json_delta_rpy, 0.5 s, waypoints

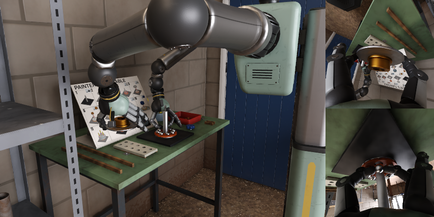R 502 -106 33, -32 28 -90, -78 -62 8, 15, tips 0 -18 129, 23 89 140, 0 15 131, -23 77 145. L 469 297 168, 17 -56 -81, 92 38 -7, 98, tips 0 59 145, 23 -82 144, 0 -57 147, -23 -82 144. Base. Camera -15 979 425, 42 -87 -24, -90 -43 -1

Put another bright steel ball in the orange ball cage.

{"right": {"position": {"x": 0.6, "y": -0.4, "z": -3.2}, "rotation": {"roll": 0.0, "pitch": -0.1, "yaw": -0.1}, "grip": 0.01, "thumb": {"thumb_x": 0.0, "thumb_y": 11.5, "thumb_z": -6.5}, "index": {"index_x": 0.0, "index_y": 0.8, "index_z": -0.4}, "middle": {"middle_x": 0.0, "middle_y": -18.1, "middle_z": -10.6}, "ring": {"ring_x": 0.0, "ring_y": -0.4, "ring_z": 0.2}}, "left": {"position": {"x": -0.3, "y": 0.0, "z": 1.7}, "grip": 0.66, "thumb": {"thumb_x": 0.0, "thumb_y": -23.5, "thumb_z": 0.2}, "index": {"index_x": 0.0, "index_y": -0.5, "index_z": -0.3}, "middle": {"middle_x": 0.0, "middle_y": 36.1, "middle_z": -2.8}, "ring": {"ring_x": 0.0, "ring_y": -0.5, "ring_z": -0.3}}, "base": {"forward": 0.2, "left": 0.1, "turn_left": 0.0}}
